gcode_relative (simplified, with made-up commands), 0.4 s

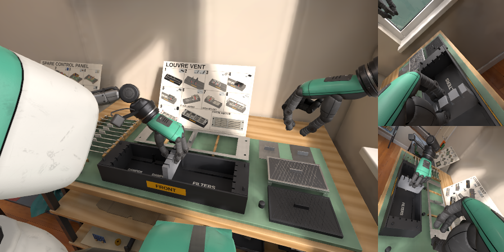R 427 -400 264, 11 16 -98, 53 82 19, 14, tips 15 33 124, 24 61 125, 6 61 125, -10 41 66, -21 39 60. L 471 -100 106, 0 -6 -100, 15 99 -6, 11, tips 15 -33 124, 23 -59 125, 6 -59 125, -10 -43 56, -22 -42 51. Base. Camera 24 -216 499, 84 12 -52, 14 -99 -1

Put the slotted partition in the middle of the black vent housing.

T1 G91 G1 X0.0 Y0.0 Z0.0 A0.0 B0.0 C0.0 S14.0
T2 G91 G1 X0.0 Y-0.3 Z-4.5 A0.0 B0.0 C0.0 S0.0
